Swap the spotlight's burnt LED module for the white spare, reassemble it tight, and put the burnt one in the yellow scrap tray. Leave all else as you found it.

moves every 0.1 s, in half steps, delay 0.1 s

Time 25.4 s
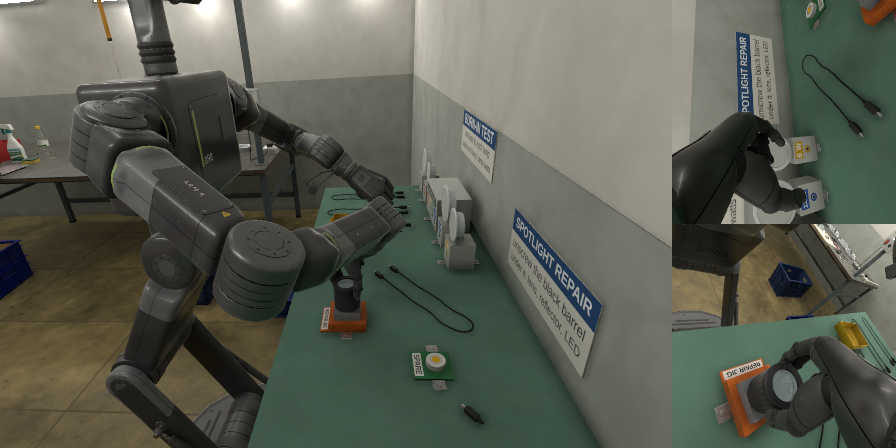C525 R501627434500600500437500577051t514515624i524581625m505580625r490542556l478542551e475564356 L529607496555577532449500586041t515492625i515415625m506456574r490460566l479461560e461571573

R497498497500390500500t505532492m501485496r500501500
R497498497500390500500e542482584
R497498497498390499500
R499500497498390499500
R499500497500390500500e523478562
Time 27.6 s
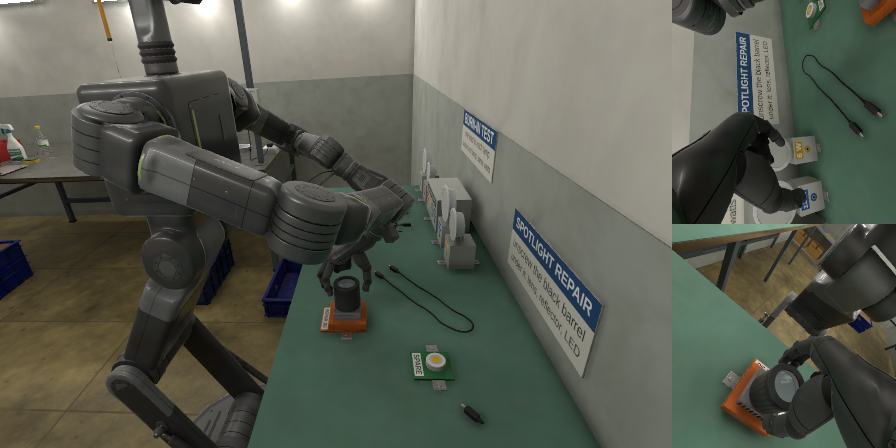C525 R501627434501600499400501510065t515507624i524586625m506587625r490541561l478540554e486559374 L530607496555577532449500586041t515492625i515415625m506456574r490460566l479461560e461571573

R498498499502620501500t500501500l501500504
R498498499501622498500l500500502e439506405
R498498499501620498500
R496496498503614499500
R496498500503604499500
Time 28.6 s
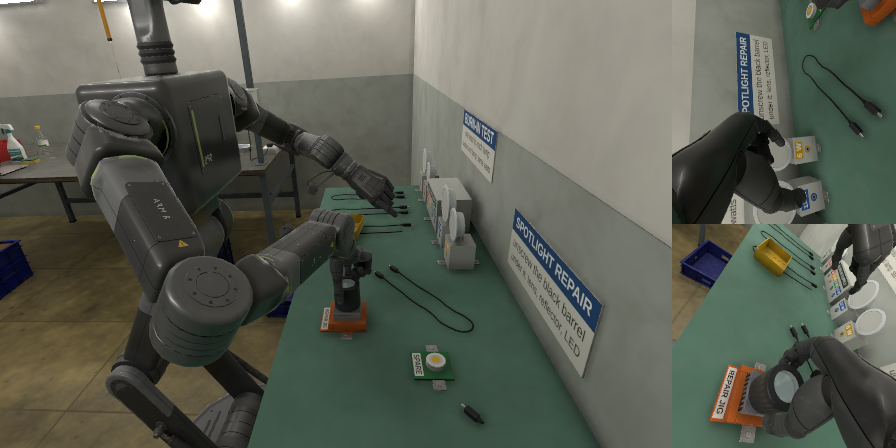C525 R500627434499600499543501590064t515508624i524586625m506586625r490540566l478539559e457572343 L529607496555577532449500586041t515492625i515415625m506456574r490460566l479461560e461571573

R501498498501614498500
R502498501499620497500
R502498501498622499500
R499498502498622499500
R498498499498596499500t500506500i500495500m500495500
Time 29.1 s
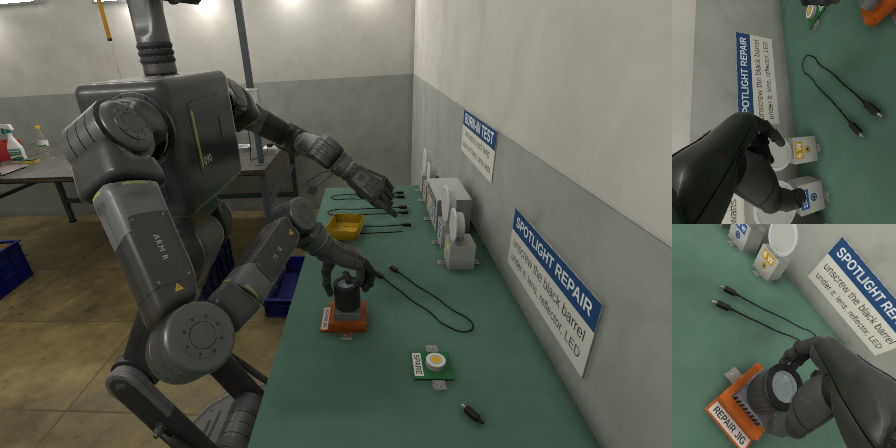C525 R501627434500600501599500513064t515508624i524586625m506586625r490540566l478539559e446595358 L529607496555577532449500586041t515492625i515415625m506456574r490460566l479461560e461571573

R496498500497552501500e503524558
Ri500495500m500495500
Rt500502500i500499500m500499500
R501500498500474500500t501514499i499494500m500495499r500501499l501500499
R501500498500430500500t502526496i499489499m500489498r500500497l501500497
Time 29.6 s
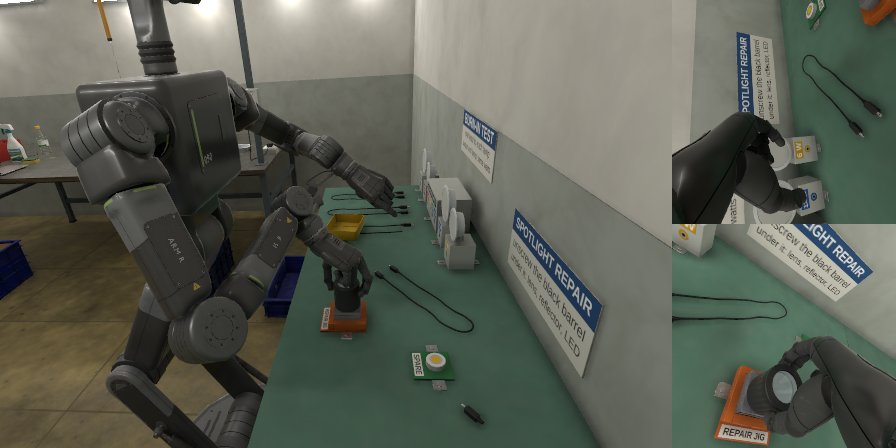C525 R500627434500600500595500470056t515511624i524582625m506582625r490540566l478539559e446601372 L529607496555577532449500586041t515492625i515415625m506456574r490460566l479461560e461571573

R499500497500396500500t502532493i499486498m500486496e506438391
R499500497500382500500t501529494i499488498m500488497r500500497
R501498498502380501500t501527495i499487498m500487497r500500497l500500498
R501498498501380503500t500522496i499489499m500489498l500500498
R499500497501386503500t500516498i499492499m500492499r500500497l500501498
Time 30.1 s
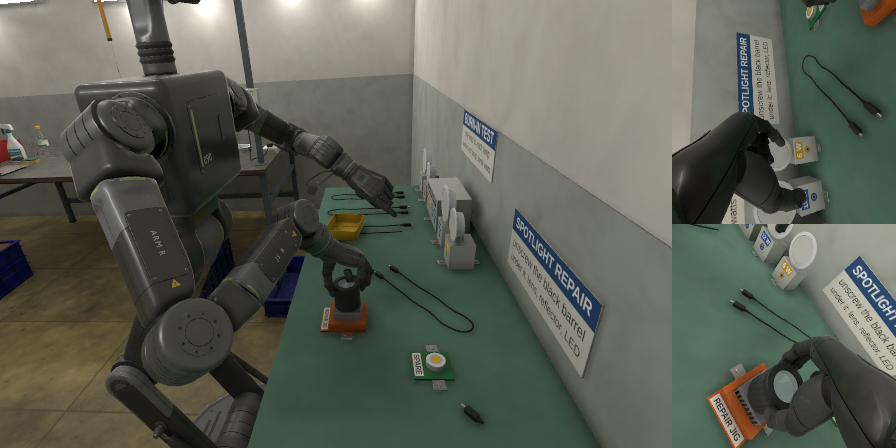C525 R500627434500600499587500549052t516514624i524580625m506580625r490540562l479540556e448587350 L529607496555577532449500586041t515492625i515415625m506456574r490460566l479461560e461571573

R499500497502396501500t499513498i499493499m500494499r500500497l500501498e553418469
R499498497502400501500t499511499i500495500m501495500l500501498
R501498498502404501500t499509499r500501498l500501498
R501498498502404501500l500501498
R499498497502398501500t499512499i499493500m500493499r500501499
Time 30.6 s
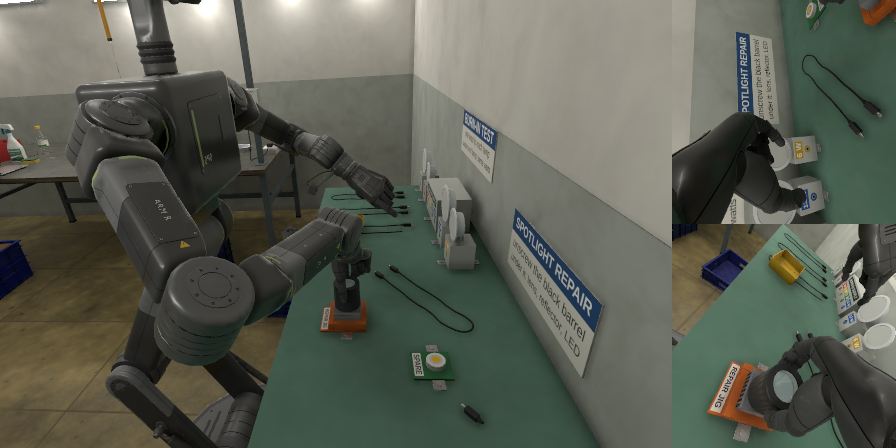C525 R500627434500600499515501599053t515513624i524581625m506581625r490540558l478541553e461569344 L529607496555577532449500586041t515492625i515415625m506456574r490460566l479461560e461571573

R499500497501388503500i499492499r499501499
R498500499499382502500t500513498m500492498
R498498499500380500500r499501499
R499498497500378500500r500501499
R499498497499378502500t501514499e564468594
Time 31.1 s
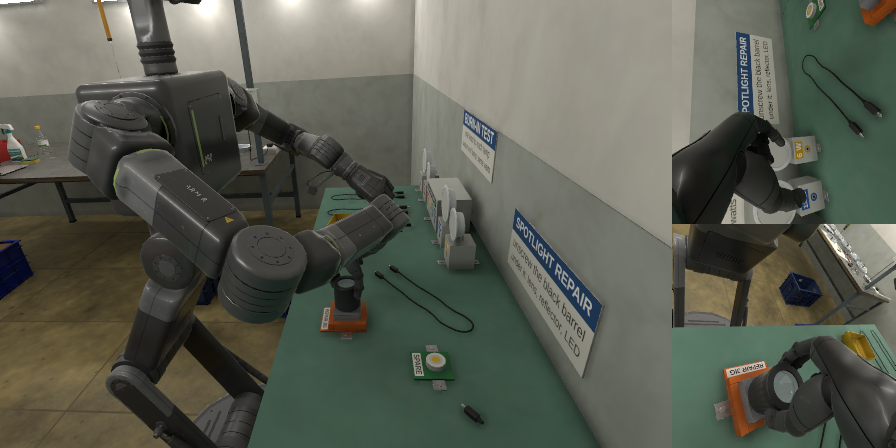C525 R500627434500600500436501577053t515513624i524581625m506581625r490541557l478542551e475567359 L529607496555577532449500586041t515492625i515415625m506456574r490460566l479461560e461571573

R499498497499380502500
R499498497500380500500
R498498499500380500500e534468576
R499498497498380499500e535450570
R499498497498402499500
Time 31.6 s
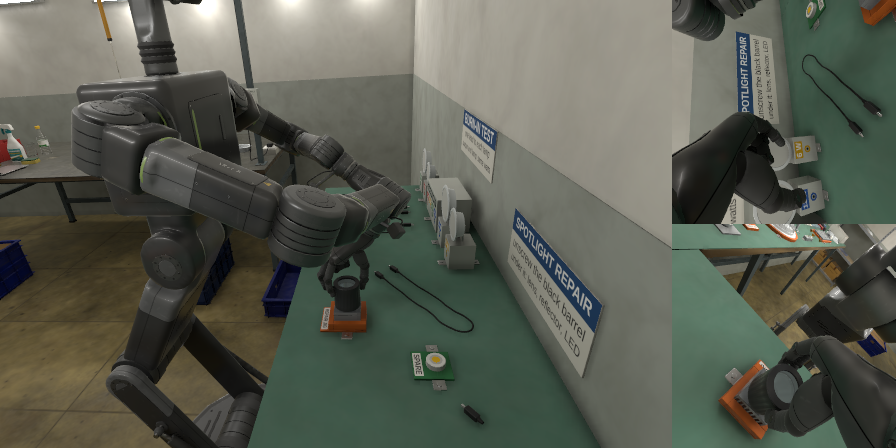C525 R500627434500600500404500471053t514513624i524580625m506581625r490542556l478542551e488560380 L529607496555577532449500586041t515492625i515415625m506456574r490460566l479461560e461571573

R499498497500446500500
hold
hold
hold
R499498497500500500500t502512499i499495500m500494499r500501500
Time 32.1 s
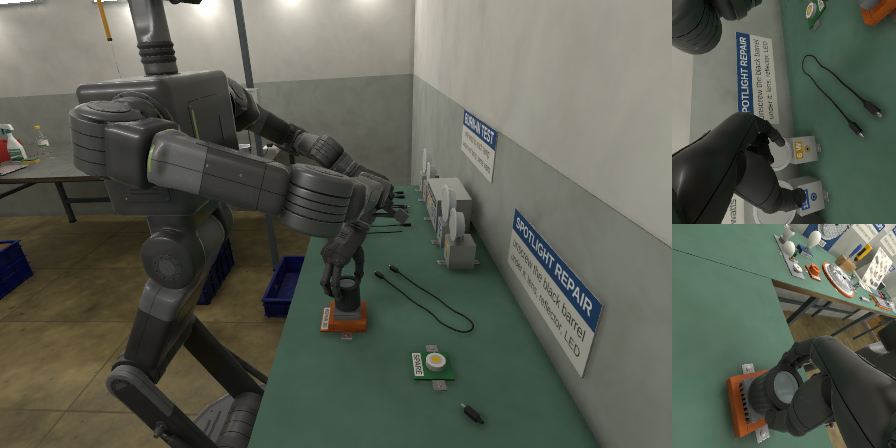C525 R500627434500600500427500432053t514513624i524580625m506581625r490542556l478542551e491555386 L529607496555577532449500586041t515492625i515415625m506456574r490460566l479461560e461571573

Rt501504500i500498500m500498500
Rt500499500i500501500m500501500r500499500
R499498497500510500500t500499500i500501500m500501500r500499500
R498500499500550500500t500498500i500502500m500502500e496506485
R498500499500590500500t500498500i500503500m500502500
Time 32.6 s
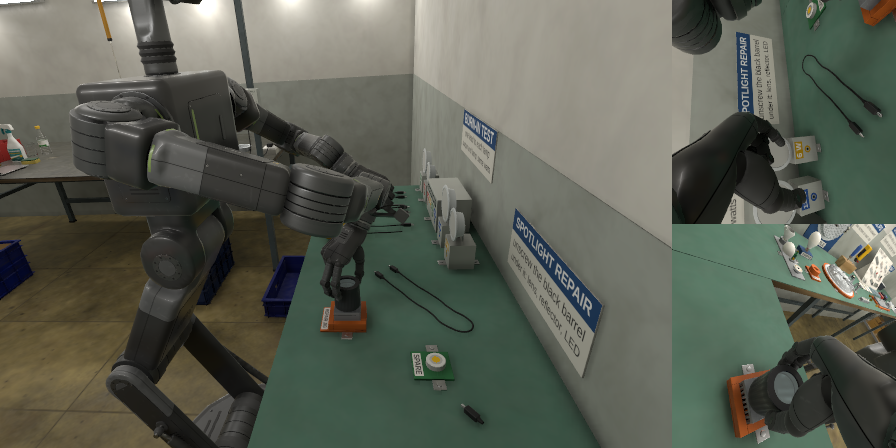C525 R501626434500600500427500432055t513511625i524581625m506582625r490542556l478542551e491555386 L529607496555577532449500586041t515492625i515415625m506456574r490460566l479461560e461571573

R498498499500614500500t501496500i500504500m500504500
R496498498502620501500e472522424
R496498498503620499500m500502500r500500501l500500501
R498498499501620498500r500500503l500499501
R498498499500620500500t501500500r500499503l501498505e448514405
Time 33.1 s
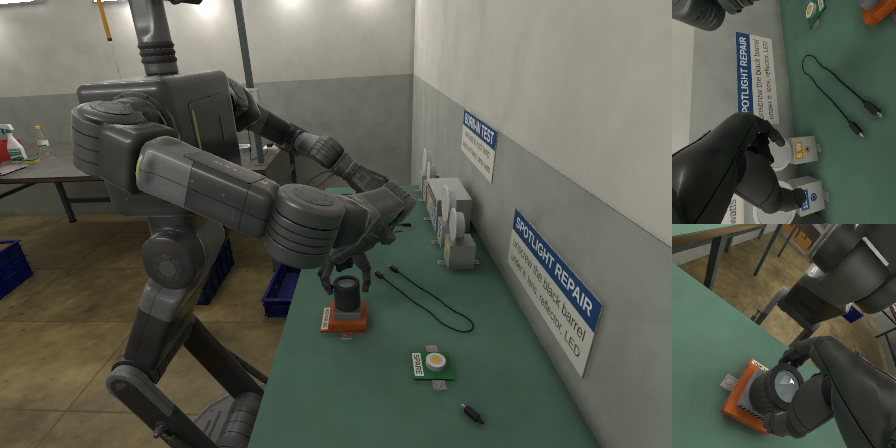C525 R501627434500600499402500519064t514507625i524586625m506586625r490542556l478542551e485560372 L530607496555577532449500586041t515492625i515415625m506456574r490460566l479461560e461571573

R496498498502620501500r500499507l500499503
R498498499503620499500
R498498499501618498500l501498503e437498415
R496498498501610498500r500500502l501498503
R496498500501600498500r500500502e449502447
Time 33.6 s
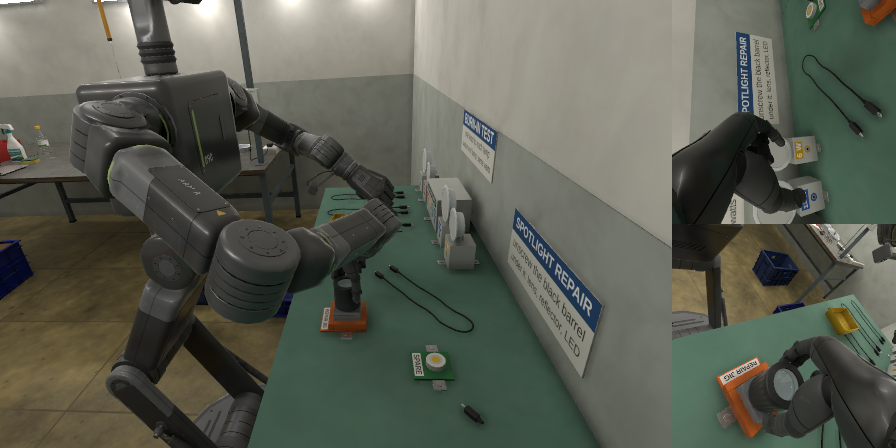C525 R501627434499600499467501594064t515507625i524586625m506586625r490541564l478540555e471562350 L530607496555577532449500586041t515492625i515415625m506456574r490460566l479461560e461571573

R494498504503596499500l500500502e438540466
R496496505503594499500e426578485
R497498501501598498500e418602508
R499498497498604499500l500501501e427602527
R501498498501612498500
